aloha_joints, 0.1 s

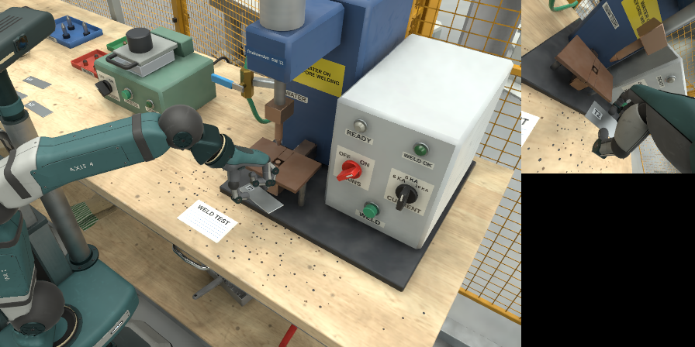R joints -50 0 81 57 -25, 391 388 1041, 28 -6 -96, 36 93 5, 19, tips 17 23 107, 17 69 108, 7 45 63. Torso joints 321. Camera 770 -100 1673, -44 59 -68, 80 60 -1
[-0.865, -0.005, 1.411, 0.994, -0.428, 0.20, 0.017, 0.023, 0.107, 0.017, 0.069, 0.108, 0.007, 0.045, 0.063, 0.321]

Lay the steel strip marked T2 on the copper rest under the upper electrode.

[-0.964, -0.062, 1.438, 1.013, -0.515, 0.04, 0.017, 0.030, 0.104, 0.018, 0.061, 0.105, 0.007, 0.045, 0.063, 0.321]
